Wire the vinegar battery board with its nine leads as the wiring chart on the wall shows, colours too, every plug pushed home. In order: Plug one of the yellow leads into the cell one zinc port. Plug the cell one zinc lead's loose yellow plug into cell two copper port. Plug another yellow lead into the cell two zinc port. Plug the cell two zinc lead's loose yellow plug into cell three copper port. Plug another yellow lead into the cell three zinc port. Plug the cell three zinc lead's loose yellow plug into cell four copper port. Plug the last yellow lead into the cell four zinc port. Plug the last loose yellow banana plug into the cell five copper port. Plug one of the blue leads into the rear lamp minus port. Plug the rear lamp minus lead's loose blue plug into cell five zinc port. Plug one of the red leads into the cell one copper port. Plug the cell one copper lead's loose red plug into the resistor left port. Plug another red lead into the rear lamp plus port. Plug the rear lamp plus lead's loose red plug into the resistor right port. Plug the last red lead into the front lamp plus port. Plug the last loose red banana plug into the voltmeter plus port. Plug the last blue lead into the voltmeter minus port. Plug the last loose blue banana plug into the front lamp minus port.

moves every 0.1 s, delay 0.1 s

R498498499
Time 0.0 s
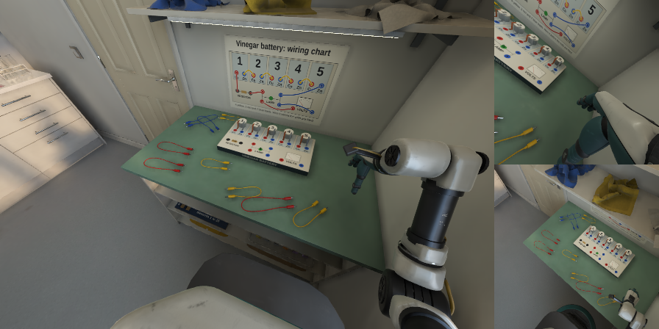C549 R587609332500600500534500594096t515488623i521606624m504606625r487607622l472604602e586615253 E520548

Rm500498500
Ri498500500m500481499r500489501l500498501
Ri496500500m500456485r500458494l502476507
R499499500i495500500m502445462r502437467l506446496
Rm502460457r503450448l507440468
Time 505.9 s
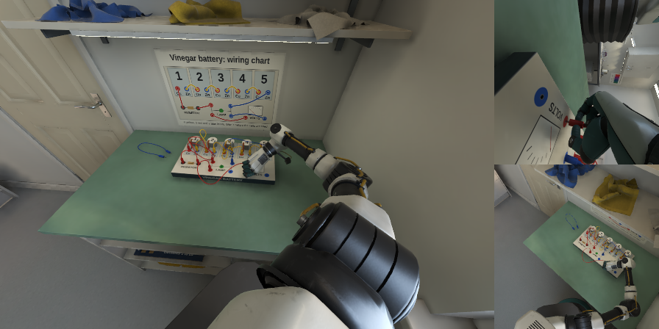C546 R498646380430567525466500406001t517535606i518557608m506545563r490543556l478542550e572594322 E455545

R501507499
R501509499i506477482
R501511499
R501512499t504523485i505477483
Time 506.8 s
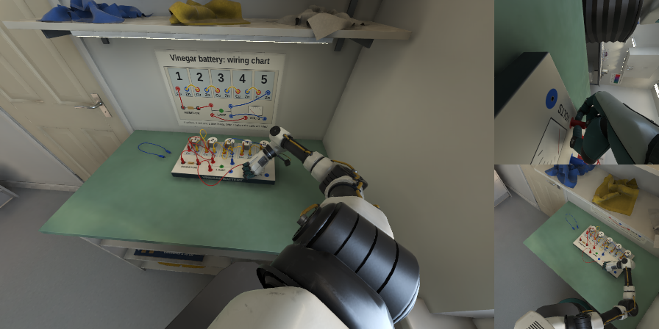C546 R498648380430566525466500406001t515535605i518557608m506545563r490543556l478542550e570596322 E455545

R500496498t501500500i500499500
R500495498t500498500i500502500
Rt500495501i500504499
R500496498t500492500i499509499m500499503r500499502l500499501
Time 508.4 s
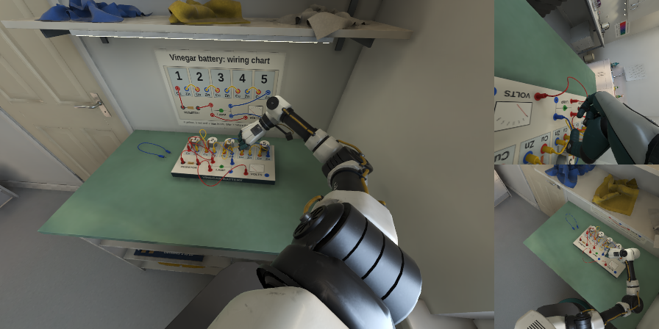C546 R499622397466586538425499434011t517528606i517566608m506543574r490540565l478539559e569586328 E455545

R492503518502513498500
R496502509
hold
hold
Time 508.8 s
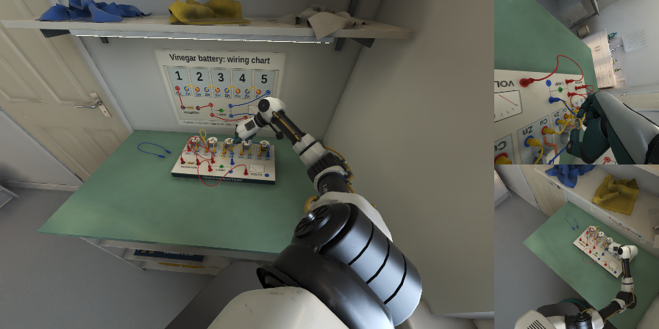C546 R496623406478587544412502452011t517528606i517566608m506543574r490540566l478539559e561592329 E455545

hold
R500499498
hold
B503502500
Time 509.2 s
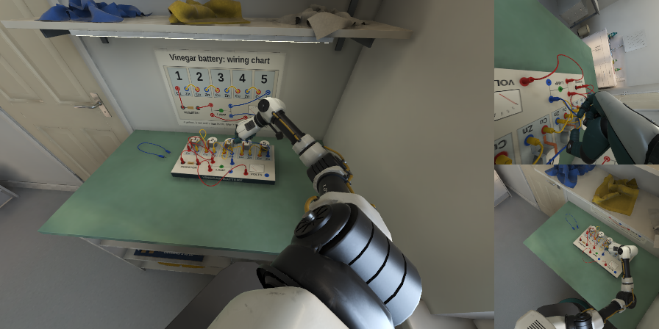C546 R496623407478587544412502452011t517528606i517566608m506543574r490540566l478539559e561592329 E455545

B508507500
B514512500
B520516500
B525520500
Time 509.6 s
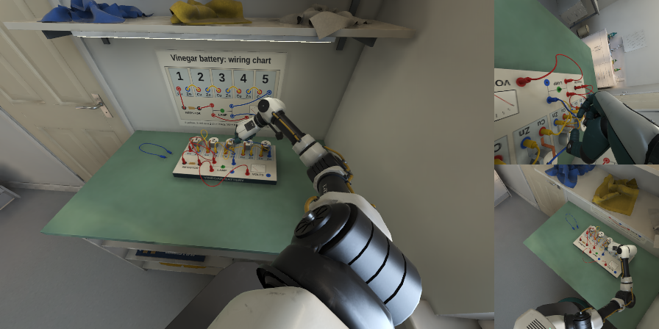C546 R495623406477587544412502452011t517528606i517566608m506543574r490540566l478539559e560592329 E455545

B531525499
B535529499
B539532499
B543535500
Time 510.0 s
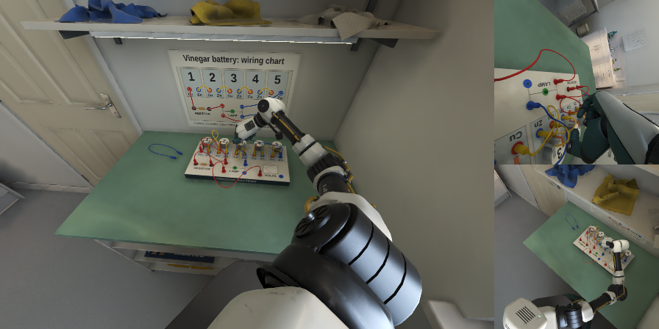C546 R495623406478587544412502452011t517528606i517566608m506543574r490540566l478539559e561592329 E455545

B546537500
B548539500
B549540499
B551542499
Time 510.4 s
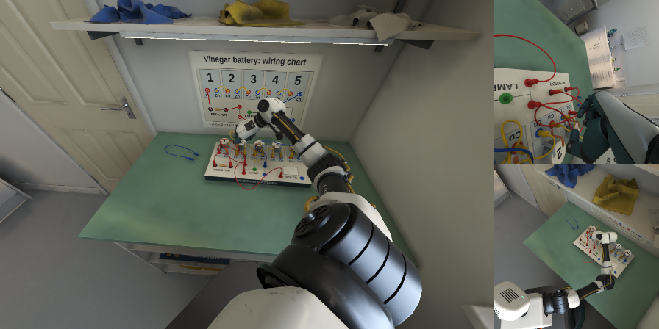C546 R496623406478587544412502452011t517528606i517566608m506543574r490540566l478539559e561592329 E455545

B552542500
B552542500
B550541499
B548539499
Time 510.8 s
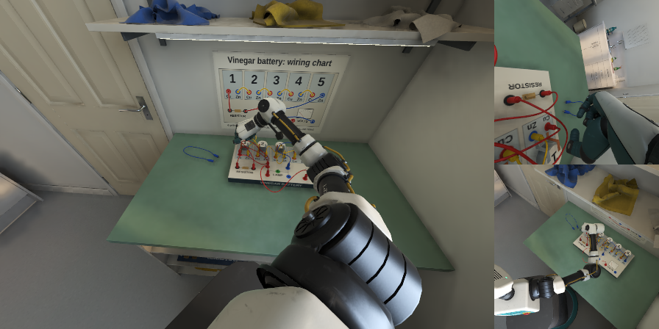C546 R496623407478587544412502452011t517528606i517566608m506543574r490540566l478539559e561592329 E455545

B546537500
B543535500
B539532499
B535529499
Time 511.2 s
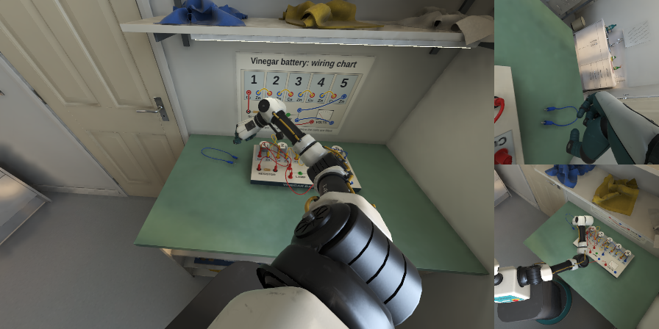C546 R496623407478587544412502452011t517528606i517566608m506543574r490540566l478539559e562592329 E455545

B531526500
B527522500
B521517500
B515512500
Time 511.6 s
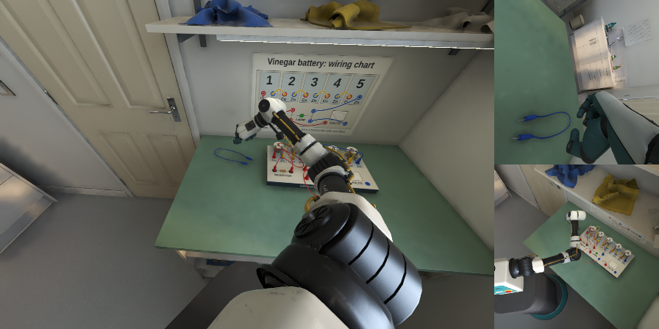C546 R497623407478587544412502452011t517528606i517566608m506543574r490540566l478539559e563592329 E455545

B509507500
B504503500
hold
hold
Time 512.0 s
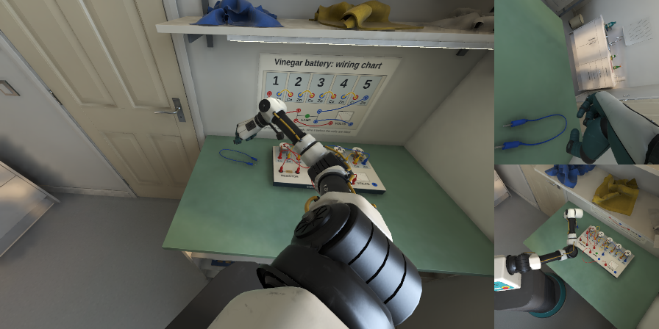C546 R497623407478587544412502452011t517528606i517566608m506543574r490540566l478539559e563591329 E455545

hold
hold
R499500498498504498500
R502502499496509496500
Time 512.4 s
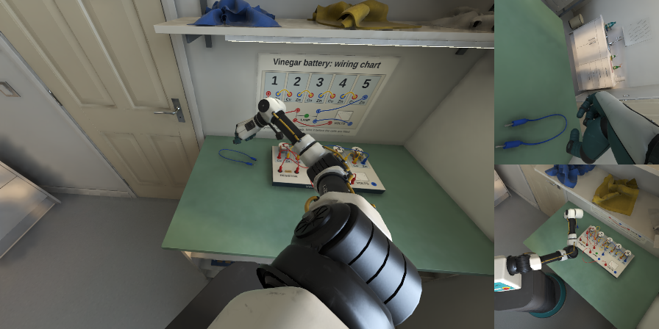C546 R496623407478587544412502452011t517528606i517566608m506543574r490540566l478539559e561592329 E455545

R503505499492517493500
R504507499489524491500
R503507499488530489500
R502506500488534489500
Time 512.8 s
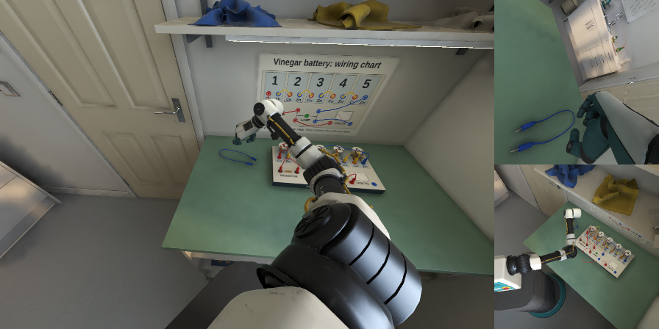C546 R498626406495593537404506473011t517528606i517566608m506543574r490540566l478539559e558595329 E455545

R501506500490536489500
R502506501491537490500
R502506501493537491500
R503505501495537492500
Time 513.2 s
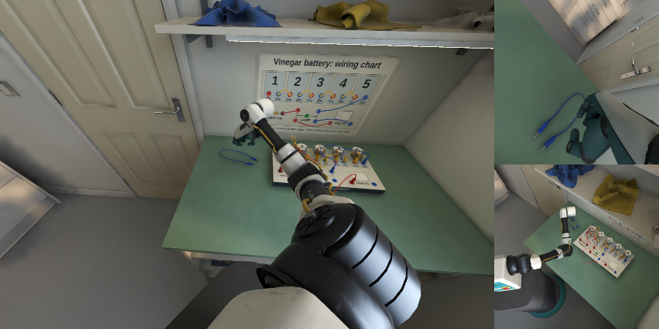C546 R500630406524596517404520521011t517528606i517566608m506543574r490540566l478539559e546602328 E455545

R503506500497538492500
R504506500500539492500
R504506499502539493500
R504506499504538494500
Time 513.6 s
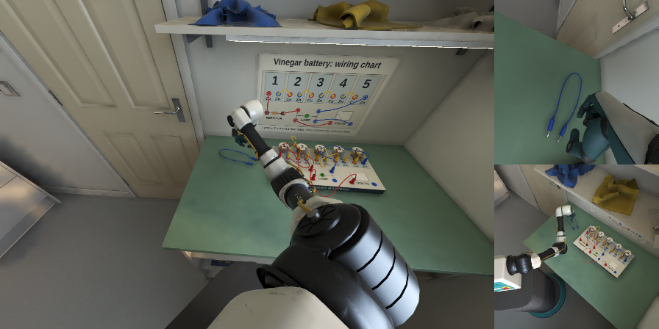C546 R502633406537593494432531566011t517528606i517566608m506543574r490540566l478539559e534606327 E455545

R505506499507537494500
R505507499510537494500
R505507499513536495500
R505508498515535495500
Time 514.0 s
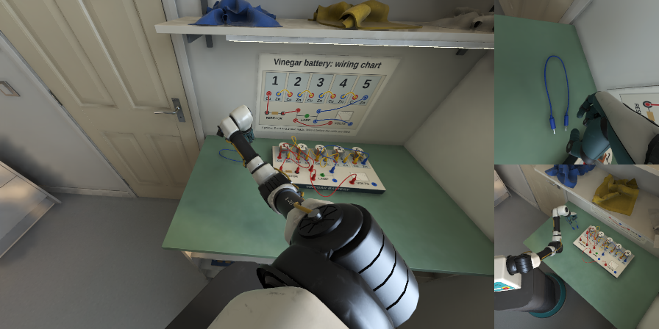C546 R504636406537591482479527594011t517528606i517566608m506543574r490540566l478539559e524610324 E455545

R506510497516532496500
R505511497516527497500
R504512498512518498500
R502512498506509499500
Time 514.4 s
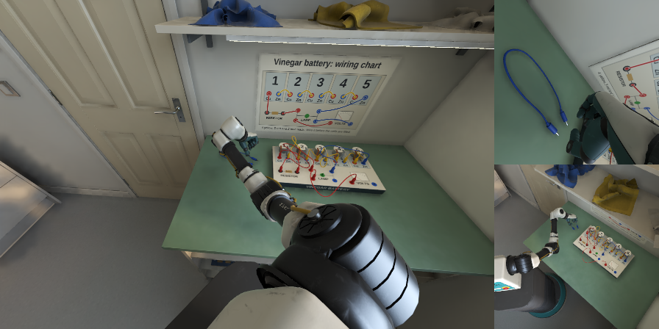C546 R506641406534593485525506597011t517528606i517566608m506543574r490540566l478539559e519614319 E455545

R501507499
hold
hold
hold
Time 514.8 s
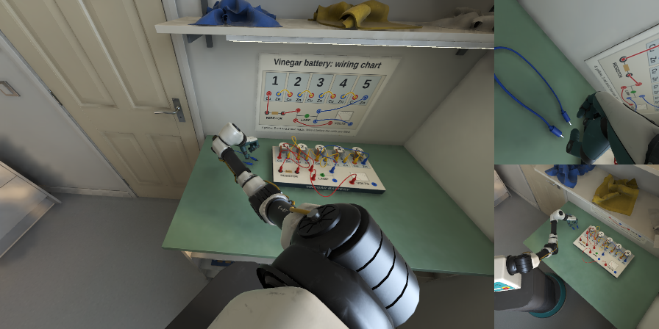C546 R507645406534593488533501594011t517528606i517566608m506543574r490540566l478539559e518615318 E455545

hold
R500498498
R501497498
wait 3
R499501497500500497500
